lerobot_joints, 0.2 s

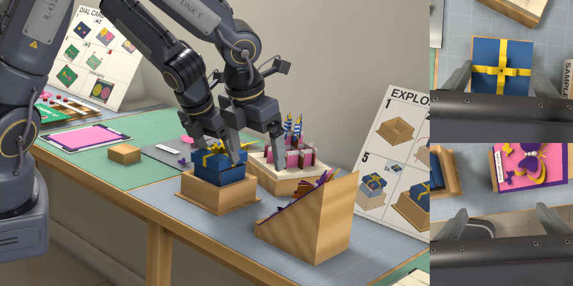R joints -21 23 -38 102 4 37 -29, 508 -297 193, 32 6 -95, 18 -98 0, 107. L joints -28 61 11 81 -68 48 94, 566 -76 109, 47 6 -88, 23 -97 6, 87. Torso joints 529. Camera -176 -1228 613, 51 80 -33, 85 -52 6
{"right_j1.pos": -20.6, "right_j2.pos": 23.3, "right_j3.pos": -37.7, "right_j4.pos": 102.0, "right_j5.pos": 4.4, "right_j6.pos": 37.2, "right_j7.pos": -28.7, "right_grip.pos": 97, "left_j1.pos": -28.5, "left_j2.pos": 60.6, "left_j3.pos": 10.8, "left_j4.pos": 81.3, "left_j5.pos": -67.5, "left_j6.pos": 48.1, "left_j7.pos": 93.9, "left_grip.pos": 79, "t1.pos": 528.6}

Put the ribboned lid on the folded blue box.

{"right_j1.pos": -20.6, "right_j2.pos": 23.3, "right_j3.pos": -37.7, "right_j4.pos": 102.0, "right_j5.pos": 4.4, "right_j6.pos": 37.2, "right_j7.pos": -28.7, "right_grip.pos": 100, "left_j1.pos": -28.4, "left_j2.pos": 61.1, "left_j3.pos": 10.8, "left_j4.pos": 80.5, "left_j5.pos": -67.4, "left_j6.pos": 48.1, "left_j7.pos": 93.6, "left_grip.pos": 78, "t1.pos": 528.6}
